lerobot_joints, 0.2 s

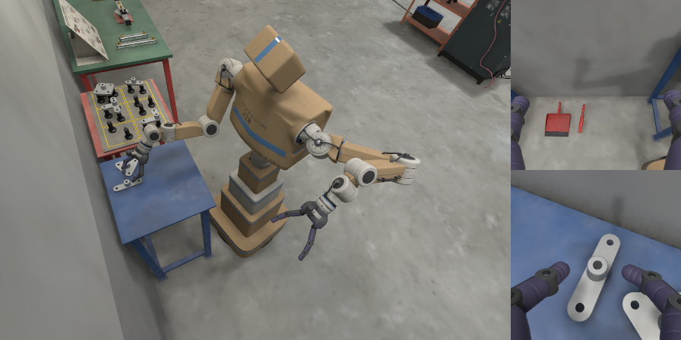R joints 32 -12 21 80 -2 -63 61, 621 -272 72, 72 12 -68, 17 -99 1, 50, tips 0 -34 146, 0 33 146. L joints 53 116 -25 135 -53 6 -149, 368 455 368, 78 -7 -63, -15 -99 -7, 126, tips 0 75 146, 0 -74 147. Torso joints 567. Base. Camera 720 541 1171, -45 -35 -82, -74 66 12
{"right_j1.pos": 31.6, "right_j2.pos": -12.2, "right_j3.pos": 21.2, "right_j4.pos": 79.5, "right_j5.pos": -2.3, "right_j6.pos": -63.1, "right_j7.pos": 61.5, "right_grip.pos": 40, "right_thumb_x.pos": 0.0, "right_thumb_y.pos": -33.7, "right_thumb_z.pos": 146.0, "right_index_x.pos": 0.0, "right_index_y.pos": 33.1, "right_index_z.pos": 146.3, "left_j1.pos": 53.1, "left_j2.pos": 115.6, "left_j3.pos": -25.3, "left_j4.pos": 134.7, "left_j5.pos": -53.0, "left_j6.pos": 6.2, "left_j7.pos": -149.2, "left_grip.pos": 100, "left_thumb_x.pos": 0.0, "left_thumb_y.pos": 74.6, "left_thumb_z.pos": 146.0, "left_index_x.pos": 0.0, "left_index_y.pos": -74.1, "left_index_z.pos": 146.5, "t1.pos": 567.0, "forward.pos": 0.0, "left.pos": 0.0, "turn_left.pos": 0.0}

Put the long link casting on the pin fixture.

{"right_j1.pos": 31.5, "right_j2.pos": -12.2, "right_j3.pos": 21.7, "right_j4.pos": 79.7, "right_j5.pos": -2.7, "right_j6.pos": -63.2, "right_j7.pos": 61.4, "right_grip.pos": 40, "right_thumb_x.pos": 0.0, "right_thumb_y.pos": -33.8, "right_thumb_z.pos": 146.1, "right_index_x.pos": 0.0, "right_index_y.pos": 33.0, "right_index_z.pos": 146.4, "left_j1.pos": 53.1, "left_j2.pos": 115.6, "left_j3.pos": -25.2, "left_j4.pos": 134.7, "left_j5.pos": -53.0, "left_j6.pos": 6.2, "left_j7.pos": -149.2, "left_grip.pos": 100, "left_thumb_x.pos": 0.0, "left_thumb_y.pos": 74.6, "left_thumb_z.pos": 146.0, "left_index_x.pos": 0.0, "left_index_y.pos": -74.1, "left_index_z.pos": 146.5, "t1.pos": 567.0, "forward.pos": 0.0, "left.pos": 0.0, "turn_left.pos": 0.0}
